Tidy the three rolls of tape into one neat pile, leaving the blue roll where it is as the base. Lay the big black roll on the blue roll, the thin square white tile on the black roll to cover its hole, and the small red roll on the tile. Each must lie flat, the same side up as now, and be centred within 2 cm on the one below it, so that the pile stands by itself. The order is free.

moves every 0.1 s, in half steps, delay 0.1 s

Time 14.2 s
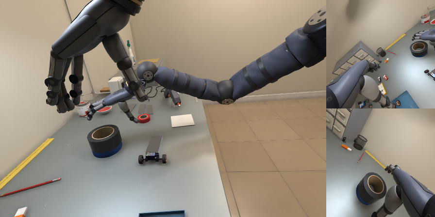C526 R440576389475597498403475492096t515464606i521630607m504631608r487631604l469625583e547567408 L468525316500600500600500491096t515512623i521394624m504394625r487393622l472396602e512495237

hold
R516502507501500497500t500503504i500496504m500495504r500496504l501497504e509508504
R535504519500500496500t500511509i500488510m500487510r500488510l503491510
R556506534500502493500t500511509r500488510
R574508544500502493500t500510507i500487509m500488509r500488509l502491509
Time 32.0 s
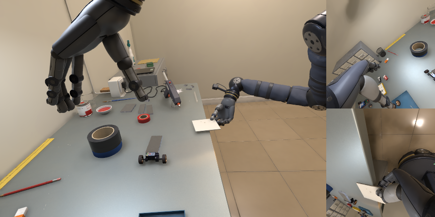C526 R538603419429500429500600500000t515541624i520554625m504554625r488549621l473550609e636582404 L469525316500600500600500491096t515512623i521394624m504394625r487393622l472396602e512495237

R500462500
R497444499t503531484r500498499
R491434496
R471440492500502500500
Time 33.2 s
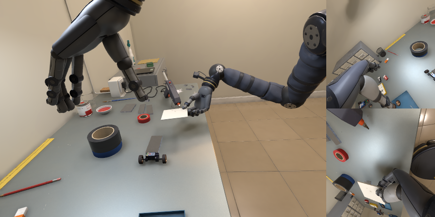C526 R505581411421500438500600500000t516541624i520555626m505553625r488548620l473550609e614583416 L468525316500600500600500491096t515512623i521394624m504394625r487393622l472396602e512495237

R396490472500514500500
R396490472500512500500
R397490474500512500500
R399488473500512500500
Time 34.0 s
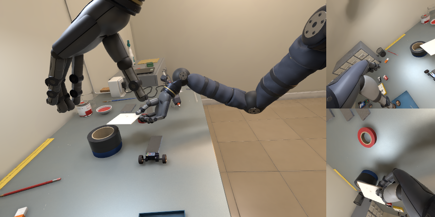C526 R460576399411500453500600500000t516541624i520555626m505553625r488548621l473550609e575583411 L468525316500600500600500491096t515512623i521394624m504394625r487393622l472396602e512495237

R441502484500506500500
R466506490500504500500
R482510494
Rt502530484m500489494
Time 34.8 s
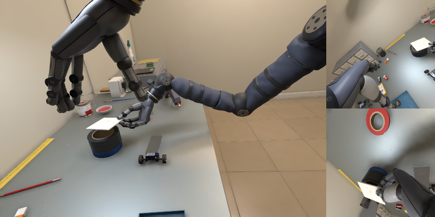C526 R445577395409500458500600500000t516541624i520555626m503553625r488548621l473550609e563581405 L468525316500600500600500491096t515512623i521394624m504394625r487393622l472396602e512495237

R500512500513500502500
R500514500515500502500
R500520500
R500524500
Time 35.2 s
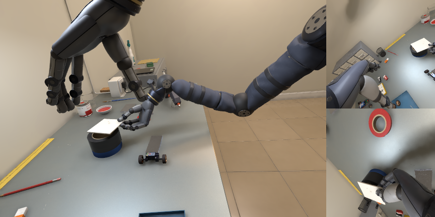C526 R445580395409503458499599510000t515541624i520555626m503553625r488548621l473550609e564581405 L468525316500600500600500491096t515512623i521394624m504394625r487393622l472396602e512495237

R502522499
R502516499t501523489i500483492m501492496r500500501
Rt500508497i500494498m500497499r500500501
Rt500499500i500501500m500501500r500501500l500501500
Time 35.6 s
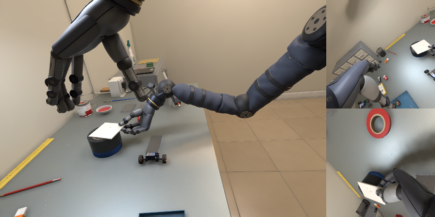C526 R445585395409503459499599511000t515541624i520555626m503553625r488548621l473550609e565582405 L468525316500600500600500491096t515512623i521394624m504394625r487393622l472396602e512495237

R500500500t500498500i499503500m500502500r500502499l500503500
Rt500498500i500504500m500503500r500504499l500504500
Rt500497500i500504500m500504500r500505500l500505500
Rt500493500i501506500m500507500r500512501l500509500
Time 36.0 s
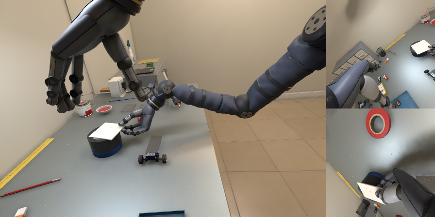C526 R445585395409503459499599510003t515538624i519557626m503555625r488550620l473553609e565582404 L468525316500600500600500491096t515512623i521394624m504394625r487393622l472396602e512495237

Rt500494500i501504500m501506500
Rr500508501l500507500
Rl500505500
hold
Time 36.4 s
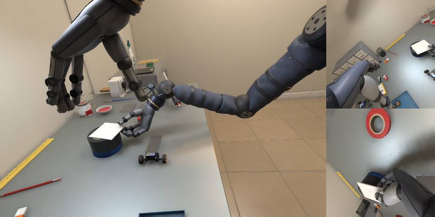C526 R445585395409503459499599510015t515532624i520562626m504562625r488562621l473561609e565582404 L468525316500600500600500491096t515512623i521394624m504394625r487393622l472396602e512495237

hold
hold
R510500505497500499500
R522500510492500498500
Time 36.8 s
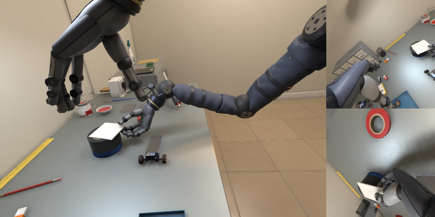C526 R446585395409503459499600510016t515532624i521562626m504563625r488562622l473565609e566582405 L468525316500600500600500491096t515512623i521394624m504394625r487393622l472396602e512495237

R529500513487500498500
R529500513487500498500
R520500509491500501500
R512498504494500501500
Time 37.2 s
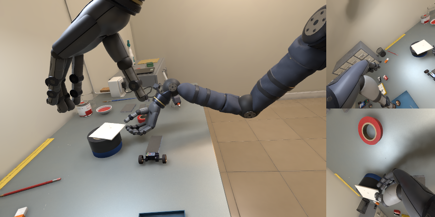C526 R451585398409501459500600502016t515532624i521563626m504563625r488562622l473565609e569584406 L469525316500600500600500491096t515512623i521394624m504394625r487393622l472396602e512495237

R505490504497500499500
R499484503
R497482502
R496486500
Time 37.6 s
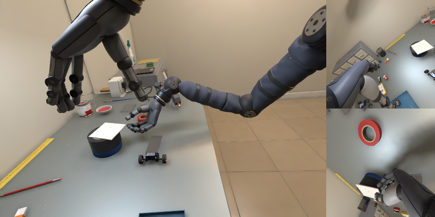C526 R452582399409500459500600500016t515532624i521563626m504563625r488562622l473565609e570584407 L468525316500600500600500491096t515512623i521394624m504394625r487393622l472396602e512495237

R491492496
R483498492
R479500489
R478500490
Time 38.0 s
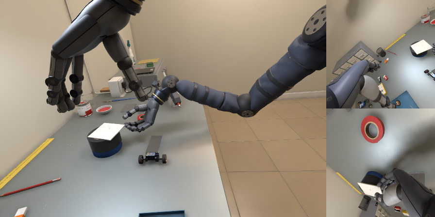C526 R449581398409500459500600500016t515532624i521562626m504562625r488562622l473565609e568583406 L469525316500600500600500491096t515512623i521394624m504394625r487393622l472396602e512495237

R481500493
hold
R507496503
R522490510t500495500i500504500m500504500r500505500l500504500
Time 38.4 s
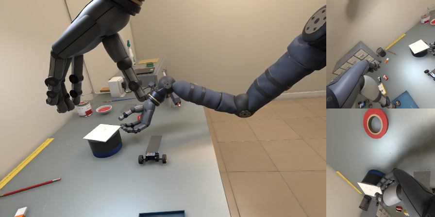C526 R446581396409500459500600500016t515532624i521562626m504562625r488562622l473565609e564582405 L468525316500600500600500491096t515512623i521394624m504394625r487393622l472396602e512495237

R532474513t500487500i500512500m500513500r500511500l500512500
R532460513t500479500i500520500m500520500r500517500l499517501
R522458510t500475500i500525500m500525500r500523500l499524499
R513462506t500477500i500523500m500521500r500519501l500521496e502488518
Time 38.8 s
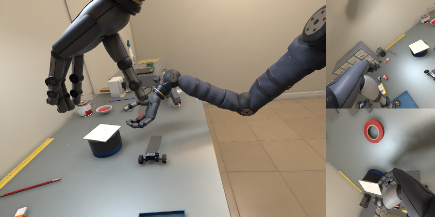C526 R453575399409500459500600500046t515516624i521578626m504578626r488576622l472579610e568582408 L469525316500600500600500491096t515512623i521394624m504394625r487393622l472396602e512495237

R507474503m500514500r500517500
R504484502l501505498
Rr500505499
hold
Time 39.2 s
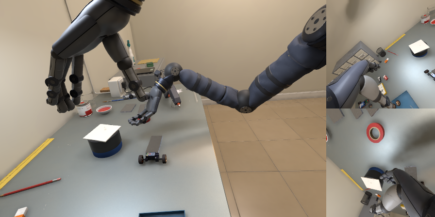C526 R454570400409500459500600500083t515498624i521596626m504596626r488596622l473595607e568580410 L468525316500600500600500491096t515512623i521394624m504394625r487393622l472396602e512495237

hold
hold
R500500500503498501500
R498500501507496503500
R498498504512492504500e498500501
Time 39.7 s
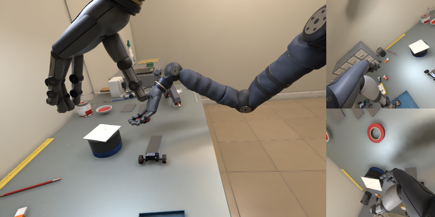C526 R454570400409500458500600502084t515497624i521596626m504596626r487597622l472597606e568580411 L468525316500600500600500491096t515512623i521394624m504394625r487393622l472396602e512495237

R498500504516490504500
R496500505520488506500e496498500
R495500508526484508500e495498499
R495500508530480510500e493496500
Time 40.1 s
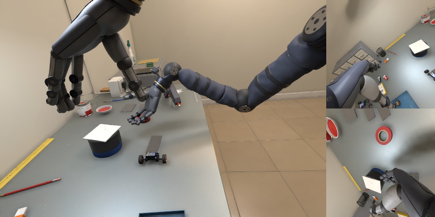C526 R453570401414503449494598517084t515497624i521596626m504596626r487597622l472597606e567579411 L468525316500600500600500491096t515512623i521394624m504394625r487393622l472396602e512495237

R495500510534478510500e494494501
R495502510538476509500e491494501
R496504512541474510500e492494502
R496506512544470511500e492494502
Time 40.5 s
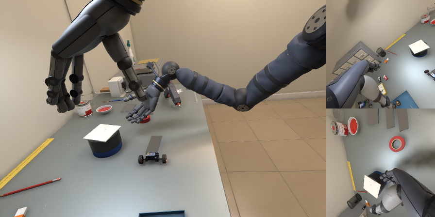C526 R452571402423512438483591539084t515497624i521596626m504596626r487597622l472597606e566578411 L468525316500600500600500491096t515512623i521394624m504394625r487393622l472396602e512495237

R497506514546468510500e489492502
R498508515550466509500e489492502
R498510515553464510500e490492504
R499512517554462507500e490492504
